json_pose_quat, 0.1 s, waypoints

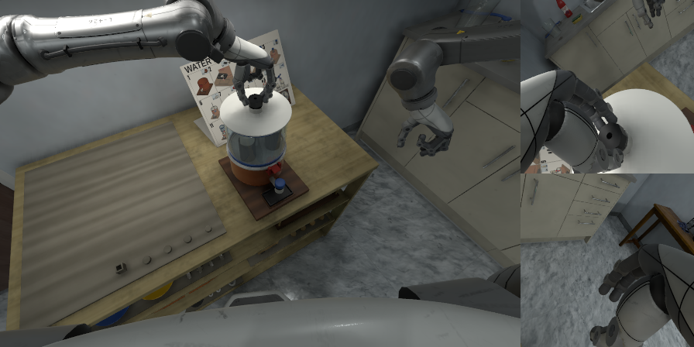R 490 -466 205, 0 0 -100, -51 -86 0, 42, tips 14 22 134, 26 79 135, 7 80 135, -11 44 71. L 593 -43 316, -2 0 -100, -36 93 1, 32, tips 15 -26 134, 26 -74 136, 7 -75 136, -11 -43 71. Base. Head -6 55. Camera 127 -9 668, 56 -5 -83, -10 -100 0
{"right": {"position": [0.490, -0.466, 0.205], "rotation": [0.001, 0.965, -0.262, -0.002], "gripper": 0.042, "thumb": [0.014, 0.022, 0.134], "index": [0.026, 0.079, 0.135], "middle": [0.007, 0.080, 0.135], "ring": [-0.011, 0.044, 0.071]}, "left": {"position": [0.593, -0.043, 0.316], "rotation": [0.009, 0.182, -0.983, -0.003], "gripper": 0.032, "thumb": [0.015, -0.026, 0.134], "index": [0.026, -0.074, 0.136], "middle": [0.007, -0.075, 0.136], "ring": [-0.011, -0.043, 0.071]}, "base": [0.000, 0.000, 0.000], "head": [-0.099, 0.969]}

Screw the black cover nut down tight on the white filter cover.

{"right": {"rotation": [0.004, 0.966, -0.259, -0.002], "thumb": [0.014, 0.021, 0.134], "middle": [0.006, 0.080, 0.135]}, "left": {"rotation": [0.009, 0.038, -0.999, -0.004], "gripper": 0.013, "thumb": [0.017, -0.050, 0.127], "index": [0.024, -0.061, 0.132], "middle": [0.007, -0.063, 0.131], "ring": [-0.011, -0.043, 0.068]}, "head": [-0.100, 0.967]}
